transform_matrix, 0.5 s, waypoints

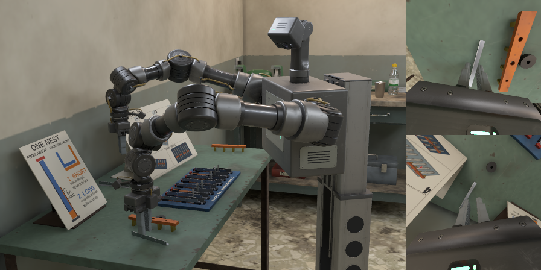R 655 -285 152, 0 0 -100, -28 96 0, 16. L 583 188 35, 0 0 -100, -67 -74 0, 16. Base. Camera 564 1533 655, -12 -96 -24, -99 13 -3
right matrix: -0.960 -0.279 -0.004 0.655 -0.279 0.960 0.003 -0.285 0.003 0.004 -1.000 0.152; gripper: 0.016
left matrix: 0.742 -0.670 -0.003 0.583 -0.670 -0.742 -0.002 0.188 -0.001 0.004 -1.000 0.035; gripper: 0.016
base: 0.000 0.000 0.000

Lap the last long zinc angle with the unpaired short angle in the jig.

right matrix: -0.928 0.371 0.000 0.684 0.371 0.928 -0.001 -0.305 0.000 -0.001 -1.000 0.152
left matrix: 0.742 -0.670 -0.003 0.583 -0.670 -0.742 -0.003 0.188 -0.001 0.004 -1.000 0.035
